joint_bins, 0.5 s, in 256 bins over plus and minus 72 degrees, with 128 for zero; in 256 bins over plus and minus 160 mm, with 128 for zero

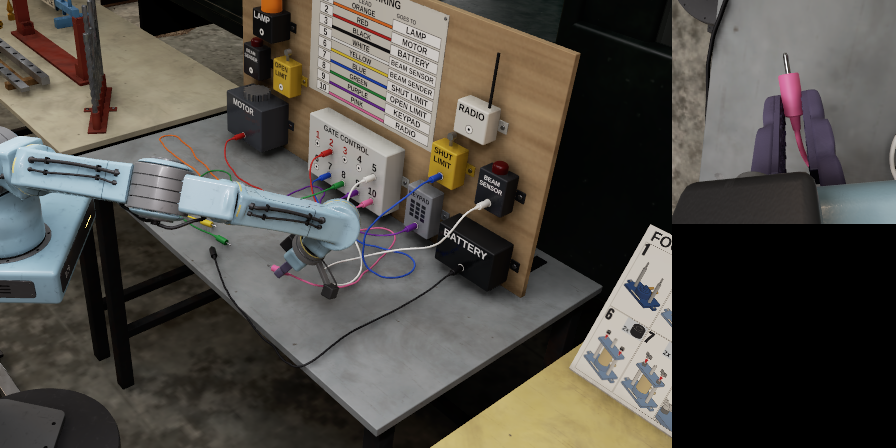R joints 34 77 56 63 -71 114 -171, 611 -65 61, -52 32 -79, 52 85 0, 12. Torso joints 539. Base. Camera 623 -1336 1004, 6 84 -55, 100 -4 5

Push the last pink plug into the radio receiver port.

128 128 128 128 128 128 128 1 153 128 128 128
